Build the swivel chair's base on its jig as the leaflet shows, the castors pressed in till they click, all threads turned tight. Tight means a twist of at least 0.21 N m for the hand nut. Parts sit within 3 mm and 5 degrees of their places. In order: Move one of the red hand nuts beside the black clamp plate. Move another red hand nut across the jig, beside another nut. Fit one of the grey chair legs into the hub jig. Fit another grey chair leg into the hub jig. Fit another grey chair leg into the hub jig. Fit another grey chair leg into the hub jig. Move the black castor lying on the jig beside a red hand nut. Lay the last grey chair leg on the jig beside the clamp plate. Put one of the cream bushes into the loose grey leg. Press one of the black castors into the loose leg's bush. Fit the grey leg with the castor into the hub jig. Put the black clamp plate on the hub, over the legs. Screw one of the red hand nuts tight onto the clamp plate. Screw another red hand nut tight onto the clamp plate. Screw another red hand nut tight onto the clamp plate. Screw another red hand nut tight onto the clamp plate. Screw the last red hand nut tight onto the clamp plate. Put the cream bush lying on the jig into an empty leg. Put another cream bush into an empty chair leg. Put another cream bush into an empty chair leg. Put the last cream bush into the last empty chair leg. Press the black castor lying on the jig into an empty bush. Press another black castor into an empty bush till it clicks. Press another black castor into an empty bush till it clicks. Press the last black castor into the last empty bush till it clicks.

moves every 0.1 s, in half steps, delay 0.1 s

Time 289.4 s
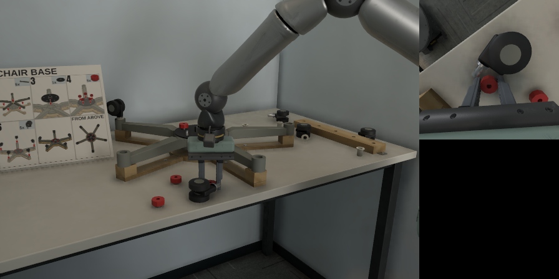C518 R502607483500600500400500496029e568491456

R500460524500468500500
R500462543498448499500
R501470557498428499500
R498474565500416500500
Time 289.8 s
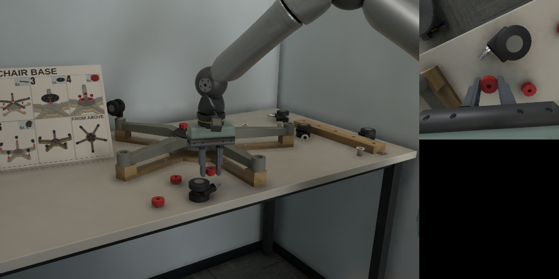C518 R503599490500600500406500465029e571488464

R499476568500412500500
R499478568500410500500
R500478569499410502500
R501478568500410500500
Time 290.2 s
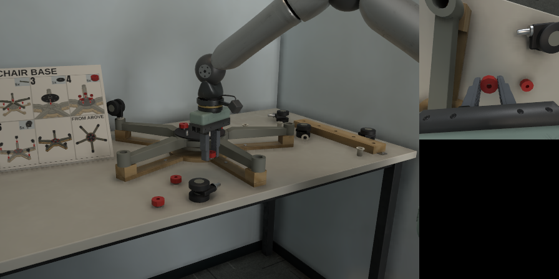C518 R502593505500600500450500414029e575490477

R500478569500410500500
R499476568500412500500
R499476568500412500500
R500478567500410500500
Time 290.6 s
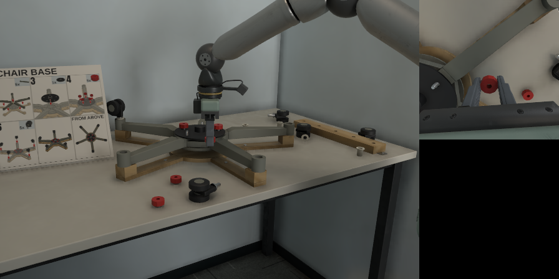C518 R502588521500600500516500401029e578494489

R501478568500410500500
R500480567500412503500
R498484562500416503500
R499496552500432500500
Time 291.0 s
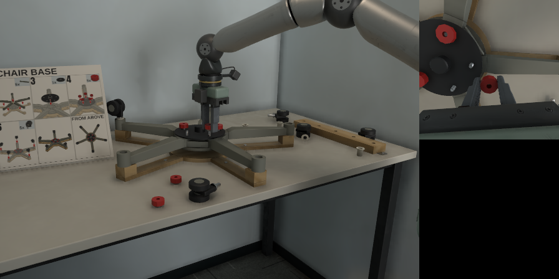C518 R502583535500600500575500434029e581501498

R499510537500452500500
R500518518502474501500
R500518506
R500510500500498500500
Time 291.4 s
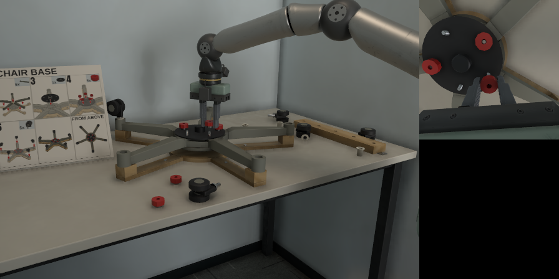C518 R502586542500600500591500459029e580506501

hold
hold
hold
hold
R497502500
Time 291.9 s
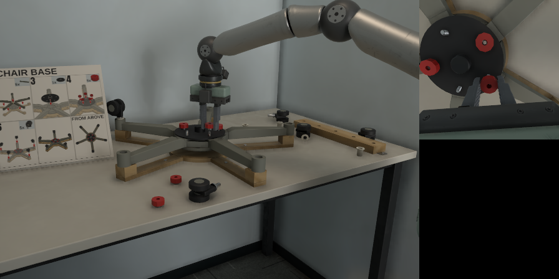C518 R502586542500600499592500460029e580506501

R497504500
R500508500
R500510500
R500512500
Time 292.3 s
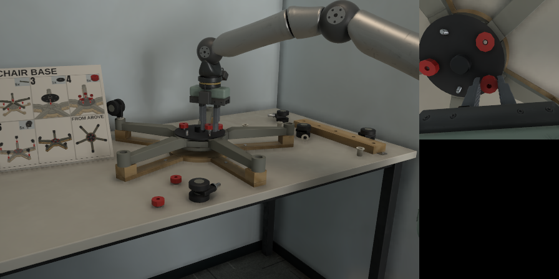C518 R502588542500600499592500460029e580507501

R500512500
R500512500
R500510500
R500506500
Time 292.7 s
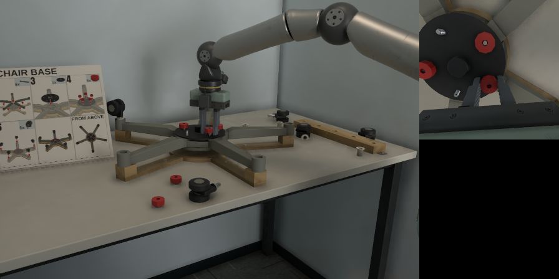C518 R502590542500600500592500460029e580508502

hold
hold
R498504499500544500500
R498504499500590500500
R498504499500604500500
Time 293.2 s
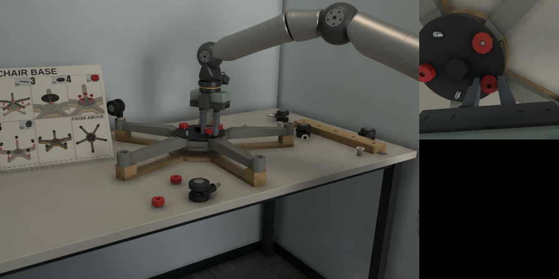C518 R502590542500600500580500440029e579508500

R498504499500606500500
R498504499498606499500
R498502499498606499500
R498502499500606500500
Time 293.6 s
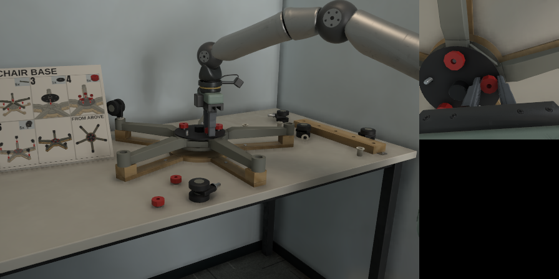C518 R502590542500600500512500401029e576507497

R498502499500608500500
R498502499498608499500
R498502499498606499500
R498502499500606500500
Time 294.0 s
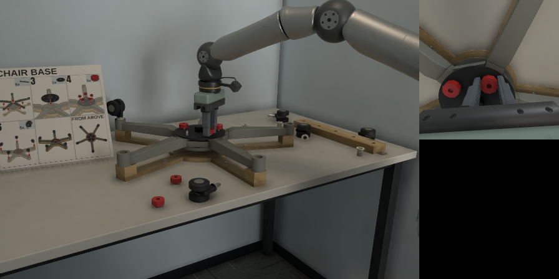C518 R502590542500600500435500424029e574507494

R498502499500606500500
R498502499500604500500
R498502499500604500500
R498502499500606500500
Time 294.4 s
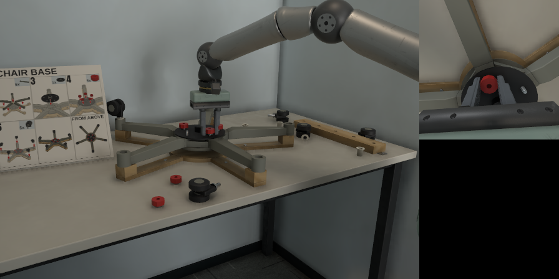C518 R502590543500600500400500494029e572507490

R498502499500606500500
R498502499498606499500
R497502497498606499500
R497502497500604500500
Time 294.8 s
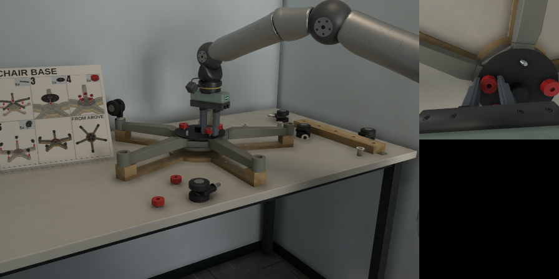C518 R502591543500600500427500569029e569508487

R497502497500604500500
R498502499500606500500
R498502499500606500500
R497502497500604500500
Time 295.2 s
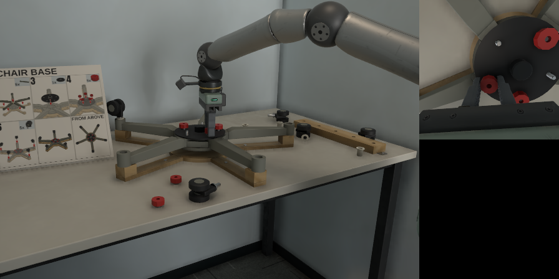C518 R502591542500600500500500600029e567509484

R497502497500596500500
R498502499500560500500
hold
R498502499500504500500
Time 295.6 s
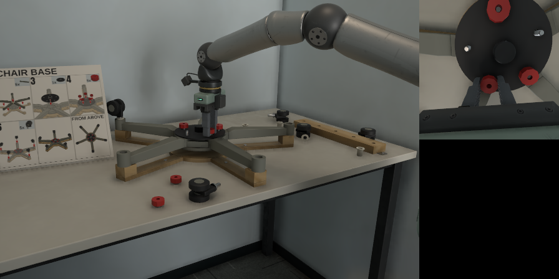C518 R502591542500600500554500584029e566509482

hold
hold
R498502499500498500510
hold
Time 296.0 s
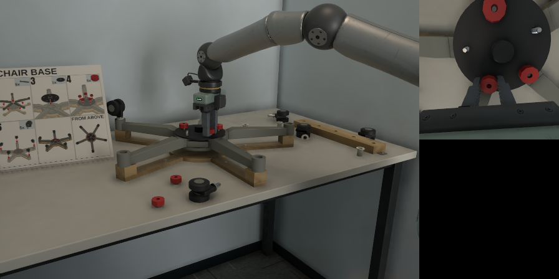C518 R502591542500600500555500584029e566510482

hold
hold
R500500500500492500500
R500500500500454500500
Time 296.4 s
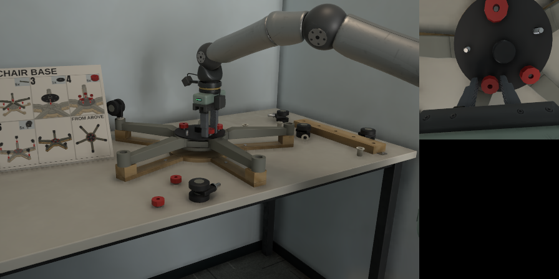C518 R502591542500600500553500585039e566510482

R500498500500416500500
R500498500500400500500
R500500500500396500500
R500500500500394500500
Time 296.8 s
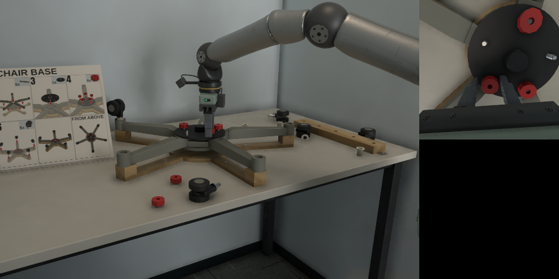C518 R502591542500600500493500600039e568508484

R500500503500396500500
R500500500500396500500
R500500500500396500500
R500500500500396500500
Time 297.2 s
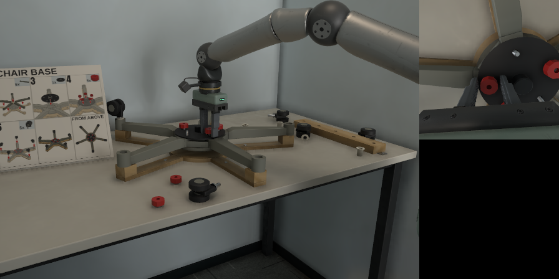C518 R502591542500600500423500564039e570507488

R500500500500396500500
R500500500498394499500
R500500500498394499500
R500502500499396502500
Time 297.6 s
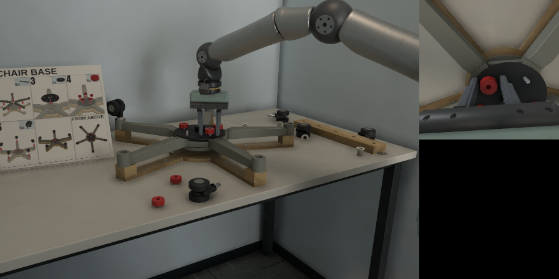C518 R502591542500600500401500488039e572507491

R500500500499396502500
R500500500500396500500
R500500500500396500500
R501500498500396500500
